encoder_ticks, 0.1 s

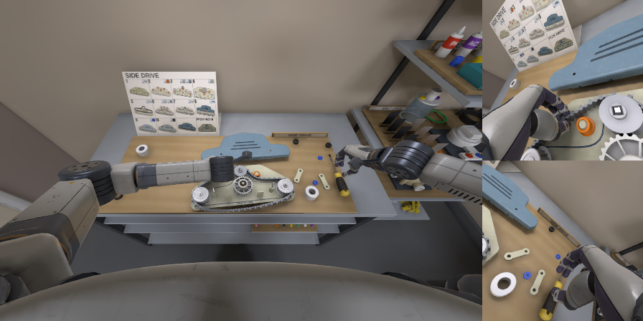R joints 43 84 -66 122 45 -45 49, 463 -360 149, 0 0 -100, 100 10 0, 27, tips 15 26 124, 24 68 125, 6 67 125, -10 40 66, -22 39 60. L joints 55 27 -89 106 22 -99 112, 491 98 57, 0 0 -100, -84 -54 0, 0, tips 15 -39 124, 24 -54 125, 6 -53 125, -9 -40 58, -21 -40 52. Torso joints 755. Base. Head 0 54. Camera 123 0 676, 58 0 -81, 0 -100 0
2543,3006,1292,3434,2566,1538,2604,27,15,26,124,24,68,125,6,67,125,-10,40,66,-22,39,60,2673,2359,1033,3253,2296,926,3323,0,15,-39,124,24,-54,125,6,-53,125,-9,-40,58,-21,-40,52,755,0,0,2048,2047,2668

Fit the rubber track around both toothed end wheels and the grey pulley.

2543,3007,1292,3434,2565,1538,2604,27,15,26,124,24,68,125,6,67,125,-10,40,65,-21,39,60,2690,2374,1028,3289,2295,942,3283,0,16,-53,120,22,-48,122,5,-45,121,-10,-41,57,-21,-40,52,755,0,0,2048,2046,2668
